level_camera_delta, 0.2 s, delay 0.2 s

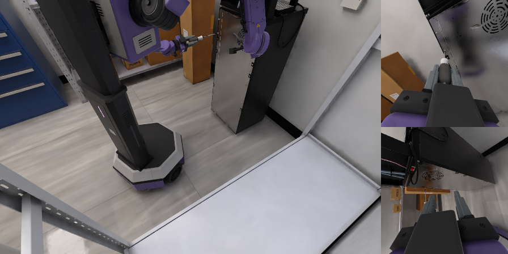R 280 417 844, 23 50 83, 39 74 -55, 47. L 9 544 1229, 86 0 51, 42 57 -71, 29. Base. Camera 1312, -2 76 65, 100 3 0

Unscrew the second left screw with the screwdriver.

R500500500 L503499502520499512490
